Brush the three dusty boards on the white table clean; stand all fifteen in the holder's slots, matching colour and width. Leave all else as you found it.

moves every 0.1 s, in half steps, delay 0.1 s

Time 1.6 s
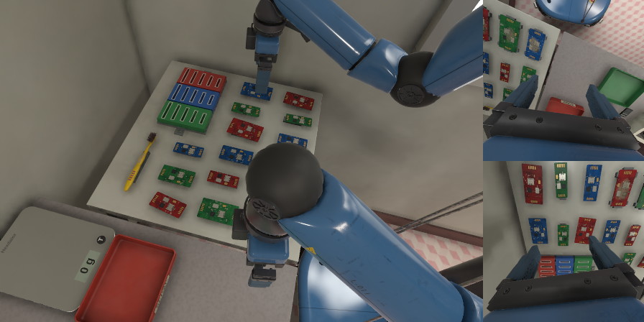C557 R520628393500600500494500400094e584587349 L513621282500600500494500400094e577587240

hold
R494498490
R483496473501500502500
R468492447501500506500
R453490423502500508500
R444488408502500508500
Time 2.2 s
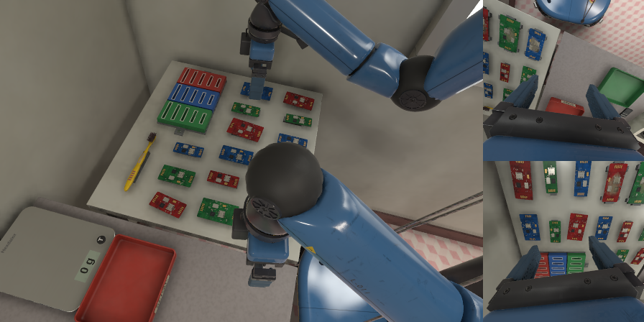C557 R515627384497600501494501400094e584587346 L513621282500600500494500400094e577587240

R440486401502500508500
R444488408502500508500
R454490425499500507500
R468492451498500505500
R485496477
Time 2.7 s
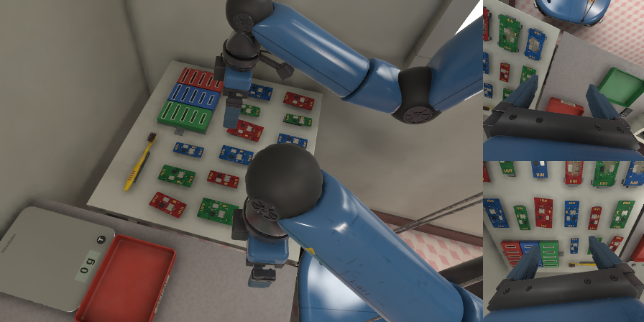C557 R500624361491600503494502400094e581587339 L513621281500600500494500400094e577587240

R495498491
hold
hold
hold
B500501496
B502505485
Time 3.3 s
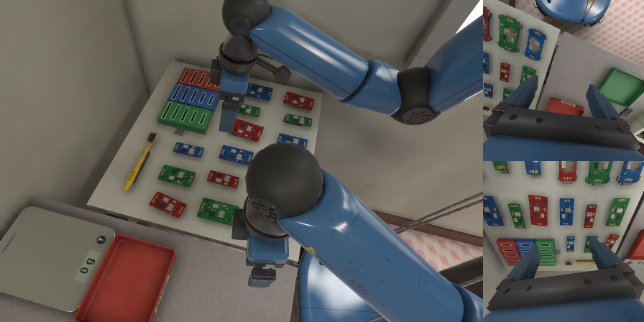C557 R499623359490599502494502400094e580587338 L513621282500600500494500400094e577587240

B504509471
B506514457
B507517446
B508520437
B509521431
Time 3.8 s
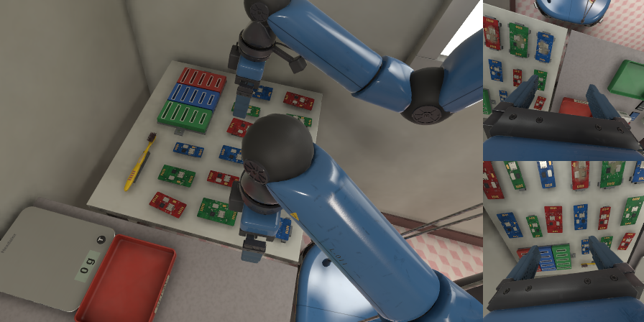C557 R510623371490599504479502402094e585587339 L512621292500600500479500402094e571587242

B509522429
B509521430
B509520434
B508518441
B506515451
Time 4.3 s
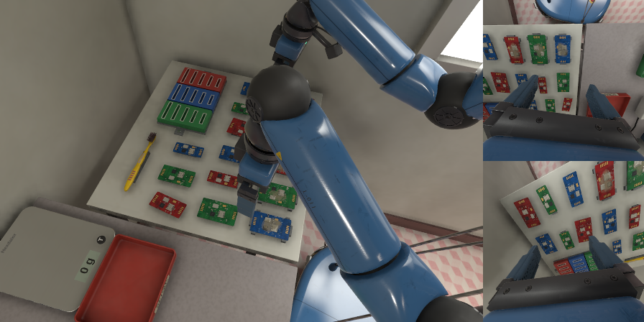C557 R533623387492599506454502411094e597587337 L514621311500600500454500411094e557587247

B505512463
B503508476
B501503490
hold
hold
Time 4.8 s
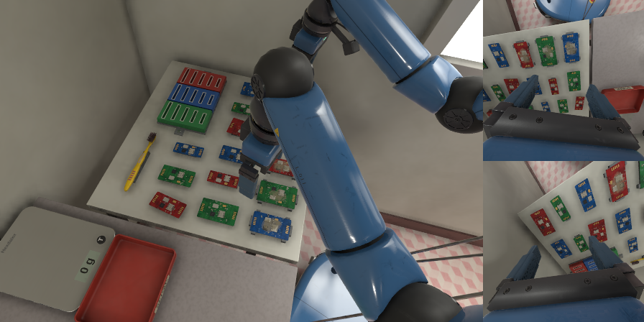C557 R542623392492599507445502416094e602587335 L516621318500600500445500416094e552587251

hold
hold
hold
R486494492495502507500 L480496504503510501500
R471488482489502517460 L457492510507522501460
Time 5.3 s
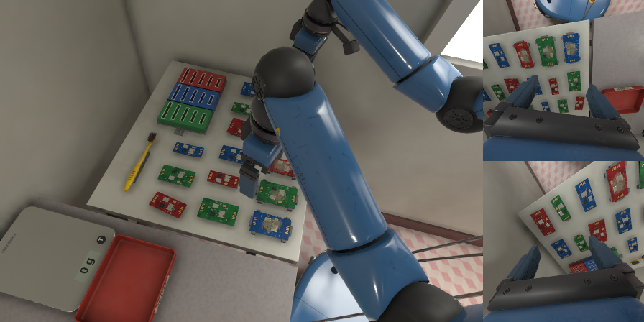C557 R542623392492599506445501416094e602587335 L516621318500600500445500417094e552587251

R453478469481504527460 L430486518513536502460
R437468457474506535460 L405482523516548505460
R432454451468506541500 L389478527520556507460
R433442446464506543460 L383476528521558509460
R438430445462506542472 L383476528521560513471
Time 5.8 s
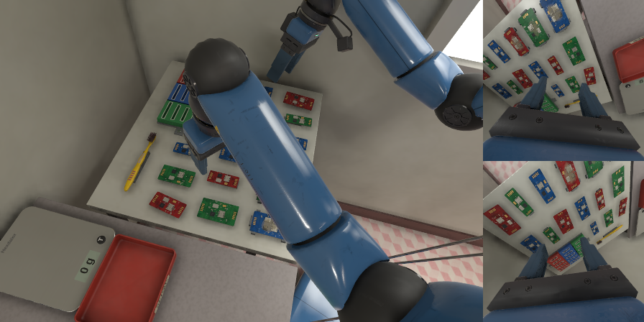C557 R527614381462591485447465423057e602587336 L492617324499599515415507447056e542583255

R444422444459504541500 L383476528520560516500
R454412446458502539500 L383476528520558519500
R464404447457500538500 L381474529521558521500
R472396449454496537500 L388476528521556521500
R480392452455494534500 L397478525519548522500
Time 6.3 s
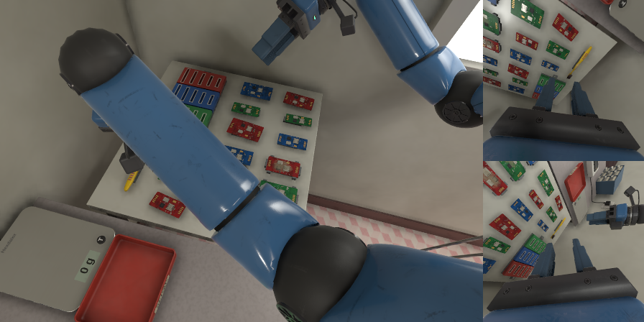C557 R513591366433560456466423447037e603586337 L459610332498594534400497501034e523571260

R493398458459494530500 L424482519514536517500
R501410465463494525500 L452488513510524513500
R505436476473494517500 L476494506505512509500
R505464488485496510500
R503484496494498506500 L501498502
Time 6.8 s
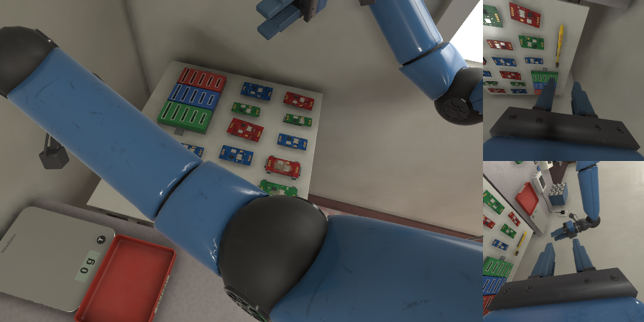C557 R512568357426528438487405473037e603586338 L444607335497590543404485525034e510560263

hold
hold
hold
R500502500 L502502499
R502510499e500512500 L502510499e500510500
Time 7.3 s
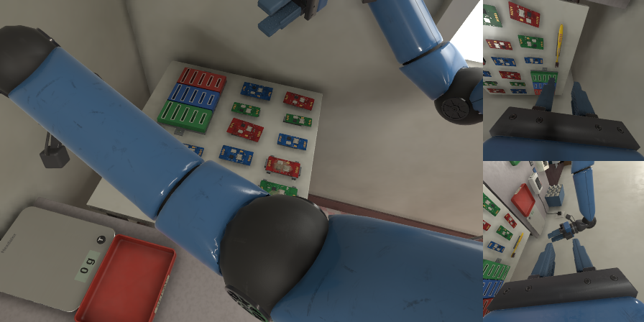C557 R512567357426526438488404475037e603586339 L444607335497590543404484525034e510560263

R502522499e500526500 L500522500e498524501
R500534500e500538500 L500534500e498536501
R498544501e500542500 L500544500e500540500
R500554500e503544496 L500554500e500542500
R500548500e503542496 L500548500e500540500
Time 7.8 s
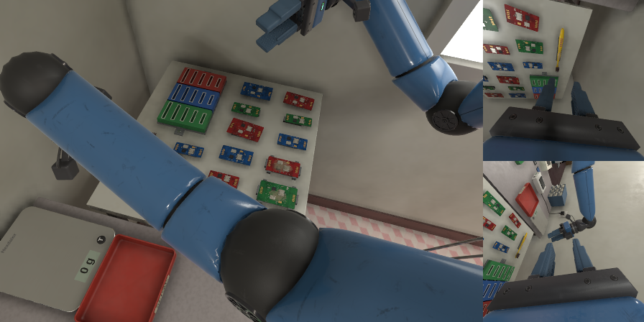C557 R512577357426526438488404475037e603593338 L444616335497590543404484525034e511567263

R500540500e500540500 L502540499e500538500
R502536499e500538500 L502534499e500538500
R501538497e500538500 L500536500e498538501
R500536500e500540500 L500536500e498538501
R500538500e500540500 L500538500e498538501
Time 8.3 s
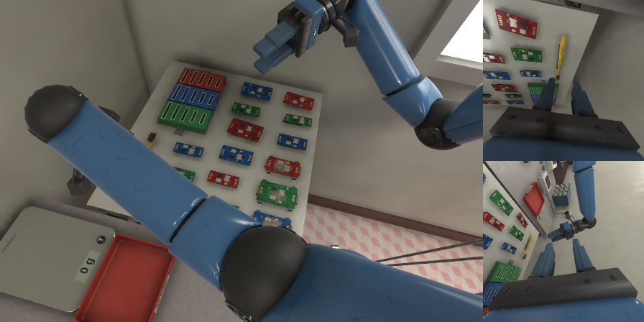C557 R512588357426526438488404475037e603604338 L444628335497590543404484525034e511578263

R500538500e500540500 L500538500e500538500
R502538499e500540500 L500538500e500538500
R502536499e500540500 L500536500e500538500
R500538500e500540500 L502538499e500538500
R500538500e500538500 L502538499e500538500
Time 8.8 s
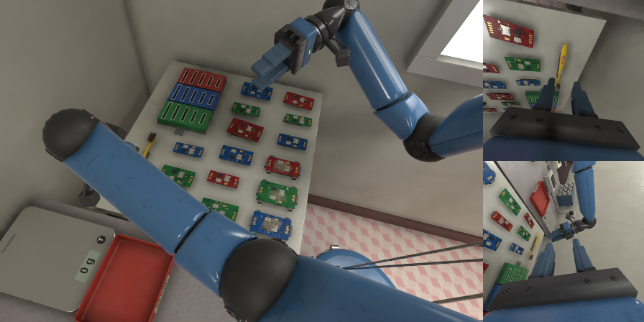C557 R512599357426526438488404475037e603615338 L444639335497590543404484525034e511589263

R500536500e500538500 L500536500e500538500
R500536500e498540501 L500534500e498538501
R500530500e497540504 L500530500e498538501
R502518499e497530504 L500518500e498530501
L500506500
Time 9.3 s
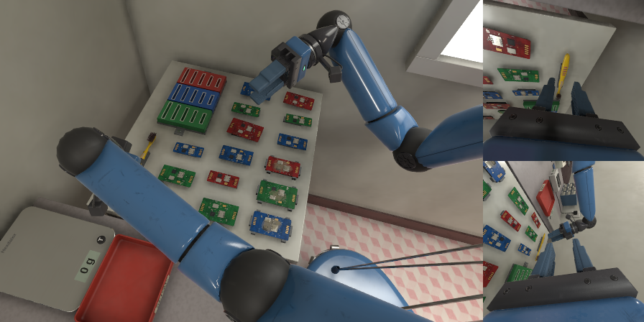C557 R512609357426526438488404475037e603626338 L444648335497590543404484525034e511600263

hold
hold
hold
hold
L501516506
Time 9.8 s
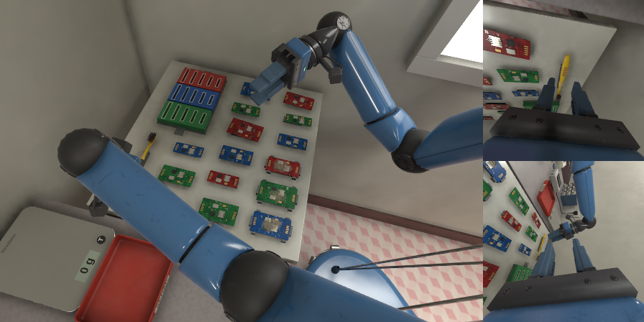C557 R512609357426526438488404475037e603627339 L444648335497590543404484525034e511601263

L501530513
L501538518499500498500
R500500500 L502540520
L502530515
L501516506
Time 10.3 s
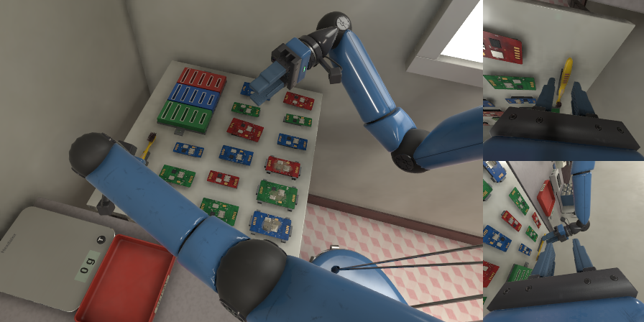C557 R512609357426526438488404475037e603627339 L445657340498590543404486525034e509598266

L499506503
hold
hold
L500498500500500500466
hold
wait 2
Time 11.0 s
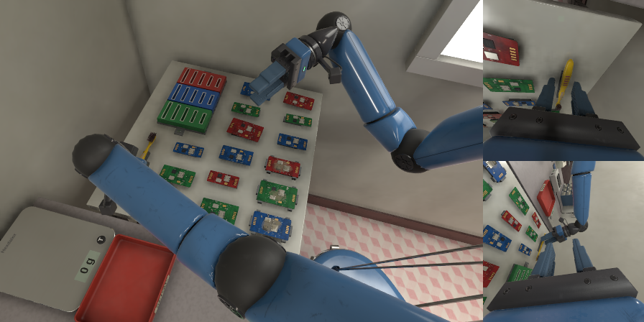C557 R512609357426526438488404475037e603627339 L444659340497590543404485525034e509597266

hold
hold
hold
hold
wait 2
L500482500
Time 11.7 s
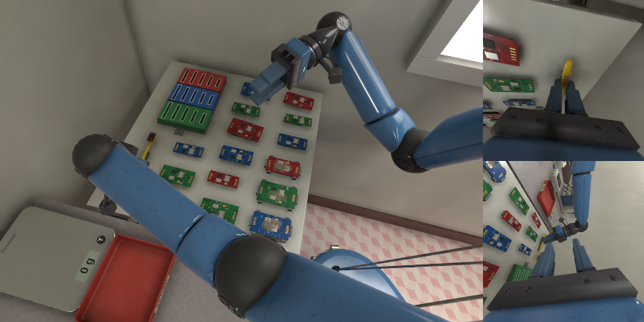C557 R512609357426526438488404475037e603627339 L444659340497590543404485525013e509597266

L502464499502498499500
L514456497508492493500
L528454493515486485500
L548452487526476469500
R499500498 L565450482536468455500
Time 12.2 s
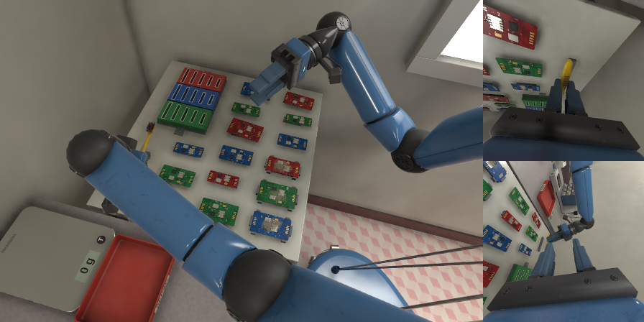C557 R512609357426526438488404475037e603627339 L449648339501587550402491516013e512602263

R493502492 L579448477541466443500
R487502489 L583446477541466434500
R482506485 L585448476538470428500
R478508480 L587450475537474427500
R474510478 L586454473535480423500
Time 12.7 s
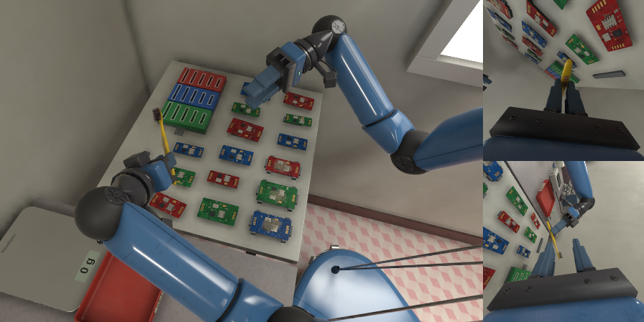C557 R509610354426526437488404475037e602627338 L470634333521556580412546491013e523619248

R474508478 L583456472531486421500
R474508478 L582458470529492417500
R474508478 L582460470528498418500
R474508478498500501500 L574466473524504425500
R477508479 L563474474520506436500
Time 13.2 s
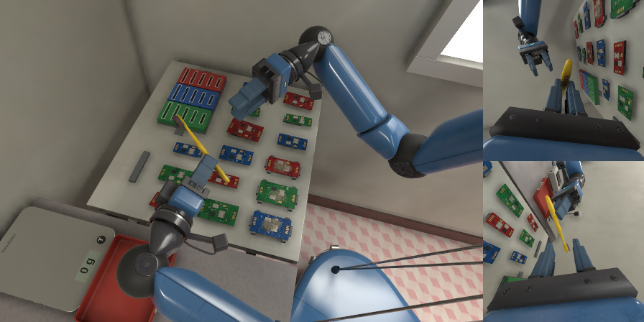C557 R502612348426525437488404475037e600628335 L493623325537509592467594504013e540629236

R481506483 L546484479515506453500
R487504489 L530490488509506467500
R493502495 L515494494505504484500
L505498497502502495500
hold
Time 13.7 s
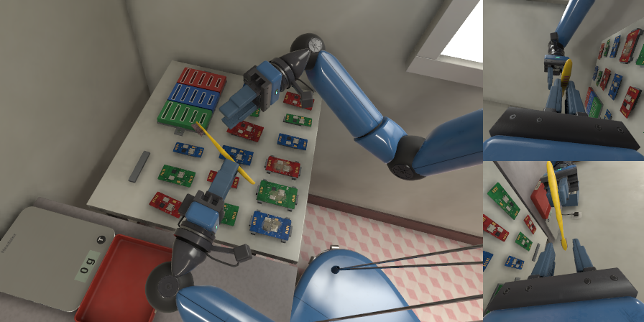C557 R498614344426525437489404475037e599627334 L502619321541487590500599515013e549632231

hold
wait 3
R500492500e500492500 L500492500e498492501
R500476500e500478500 L500476500e498478501
R500460500e500464500 L500460500e498464501
R502450499e498458501 L502450499e500458500
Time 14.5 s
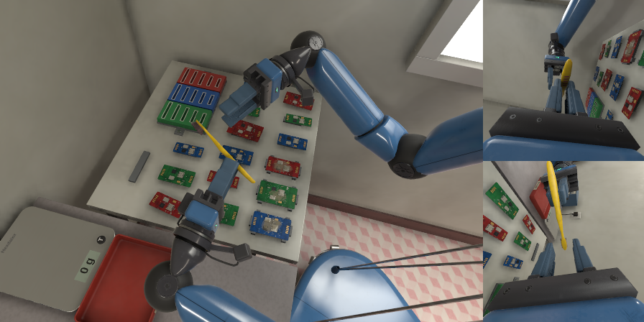C557 R498611345426525437489404475037e599625334 L502617321541487590500599515013e549630231

R502448499e498456501 L502450499e500458500
R500454500e498458501 L500454500e500458500
R500458500e500460500 L500456500e498460501
R500462500e500460500 L500460500e500460500
R500462500e500460500 L500462500e500460500
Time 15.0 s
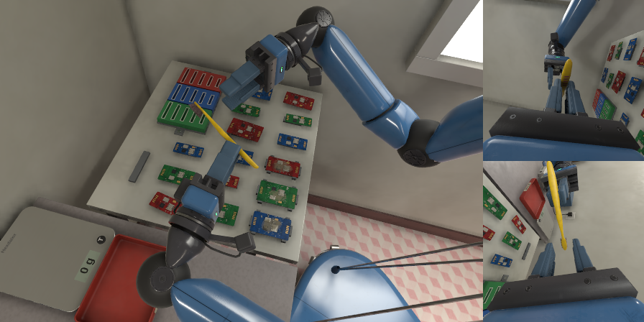C557 R498598344426525437489404475037e598614334 L502603321541487590500599515013e549618231

R500460500e500460500 L500462500e500460500
R500464500e502460499 L500464500e500460500
R500476500e503466496 L500476500e500464500
Le500480500
hold
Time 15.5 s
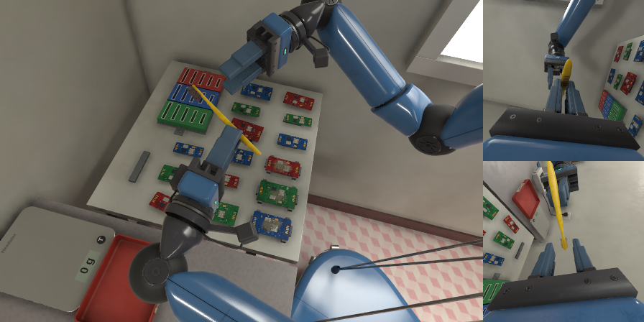C557 R498589345426525437489404475037e599603334 L502594321541487590500599515013e549607231

hold
hold
hold
R489502488 L502498499
R476508477499500498500
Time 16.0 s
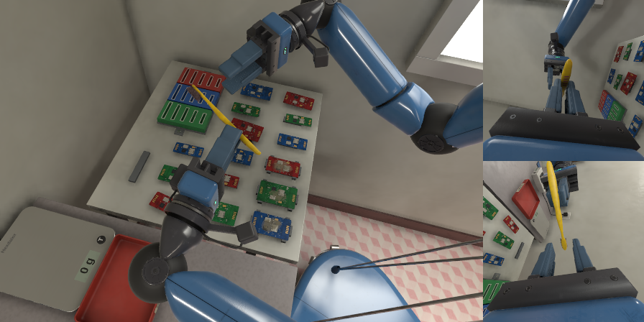C557 R498589345426525437489404475037e599602334 L502594321541487590500599515013e549607231

R466512471
R463512470498500497500
R469510474
R480506481
R491502491
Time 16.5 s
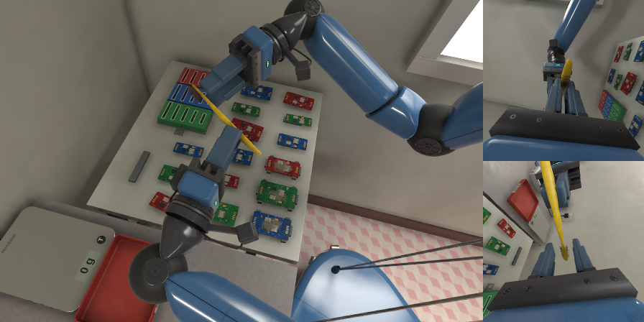C557 R489592337427526437487404476037e595602332 L502594321541487590500599515013e549607231

R499500498500502500464
hold
hold
R500500500
hold
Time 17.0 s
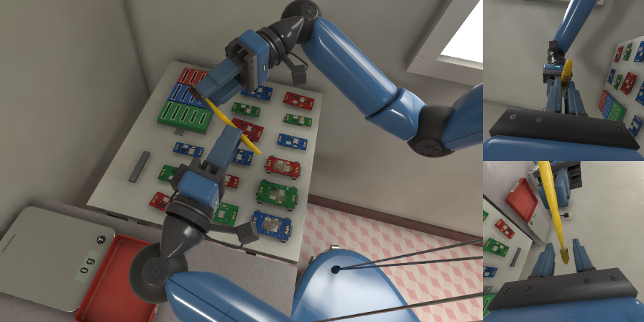C557 R488592336426526437487404476031e595602332 L502594321541487590500599515013e549607231

hold
hold
hold
L500498500502500499522
hold
hold
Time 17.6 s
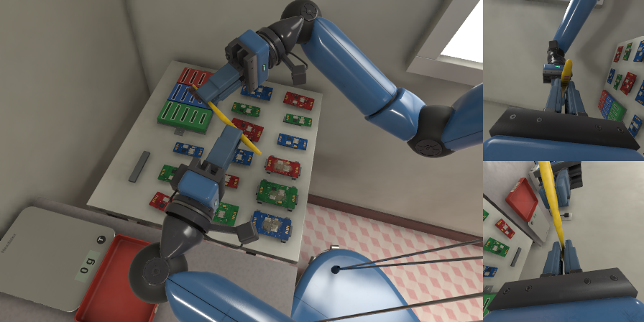C557 R488592336426526438486404476011e595602332 L502594321541487590500599514013e549607231

hold
hold
hold
L501500497
L493502483
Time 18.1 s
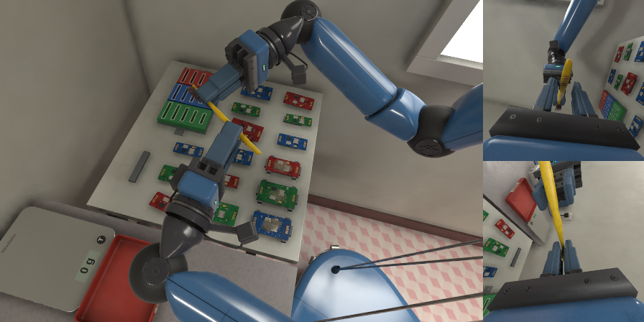C557 R488592336426526437487404476011e595602332 L502594321541486590500599515035e549607231

R502500499 L484504463
R504504500507498501500 L473508444
R513510502517494502500 L468510431
R531526506537488505500 L469510432
R549544509561480507500 L474508441
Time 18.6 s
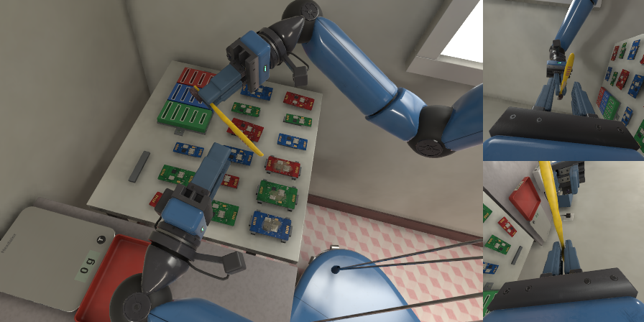C557 R490594337427529438488405470011e596602332 L497596310541486590501599515035e548607229

R564560512577468507500 L479506450
R575570515585458505500 L483504457501502502500
R579576518587450504500 L487502473
R579578518585442501500 L494500490
R579582518579434495500 L499500498
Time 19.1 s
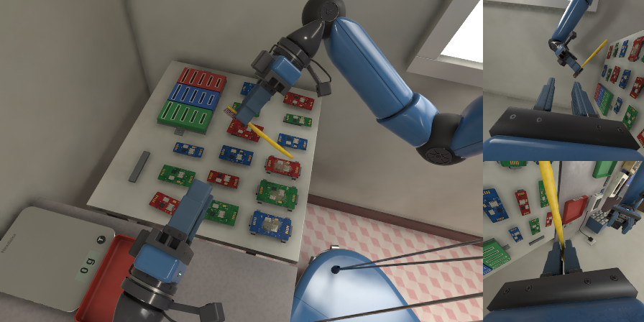C557 R507610340443565450514448416011e601604329 L491598297542486590500599516035e545606226

R581584519575430490500
R584586520568424487500
R584588520563420481500
R580590520555420476500
R575588520546422472500
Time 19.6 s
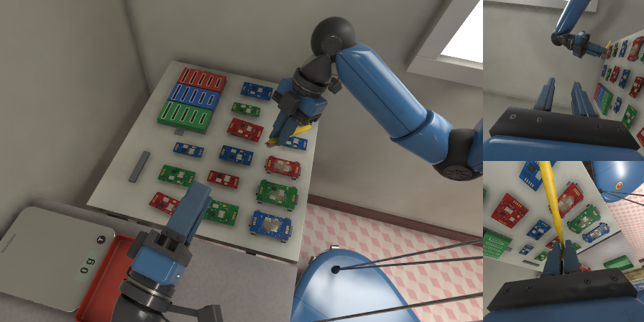C557 R529634346475594478571502429011e609607322 L491598297542486590500599515035e545606226

R561578514534436474500
R543566511522456481500
R524544505512476489500
R508522502
R502508499500498500500
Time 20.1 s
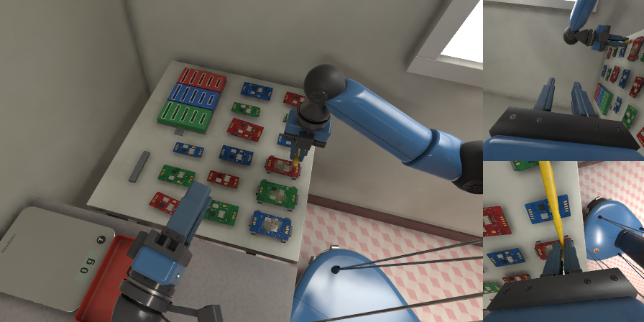C557 R544653350500600500597500474011e615609317 L491598297542486590500599515035e545606226

hold
hold
hold
R500510500
R500520500
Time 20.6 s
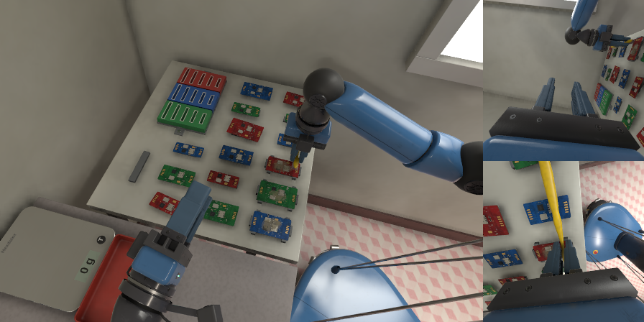C557 R544654350500600500597500475011e615609317 L491598297542486590500599515035e545606226

R500520500
R495516503
R471508509
R446502514
R438502516
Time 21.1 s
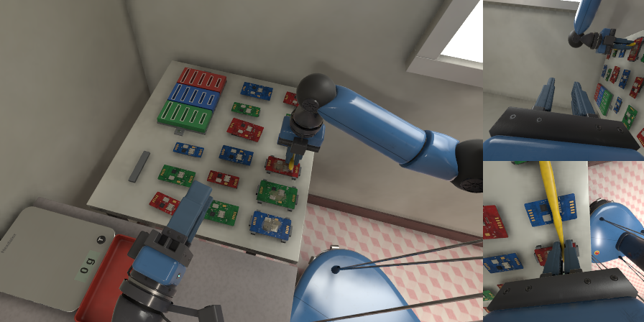C557 R540658351500600500597500475011e613608318 L492597297542486590500599516035e545606226

R457500513
R504500500
R548500487
R561500482 L503498498
R543500487
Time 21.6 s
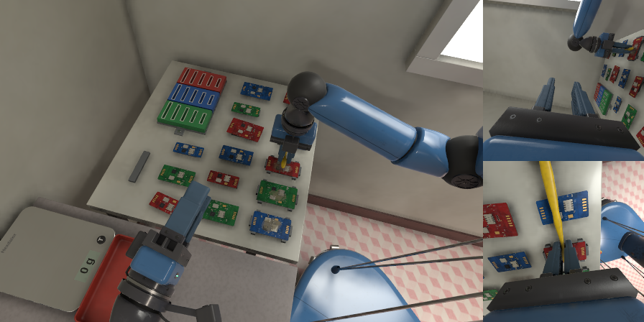C557 R539658351500600500597500475011e610608319 L491598297542486590500599515035e545606226

R497500502
R452502513
R443502516
R460500511
R506500499
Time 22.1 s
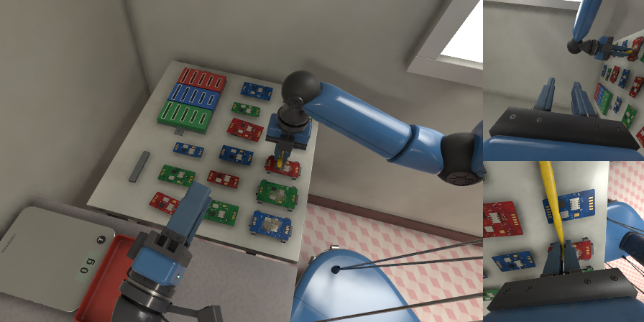C557 R533658353501600500597499475011e607607320 L491598297542486590500599515035e545606226

R548500487
R559500483
R543500487
R497500502
R452500513
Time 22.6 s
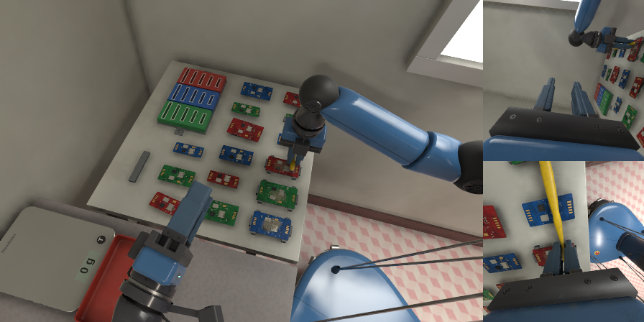C557 R543658350500600500597500475011e615609317 L492598296542486590500599516035e545606226

R440502515
R458500512
R506500499
R548500487
R560500485
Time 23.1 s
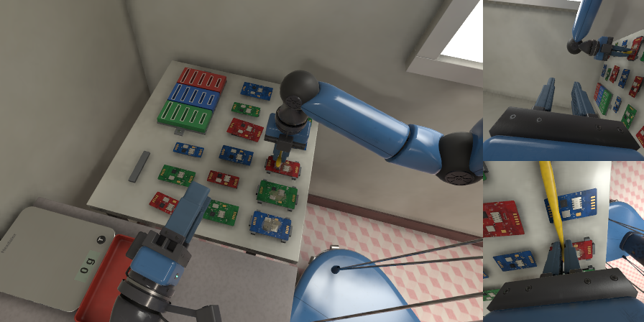C557 R535658352500600500597500475011e607607320 L491598297542486590500599515035e545606226

R542500488
R494502501
R452502513
R441502517
R458500512
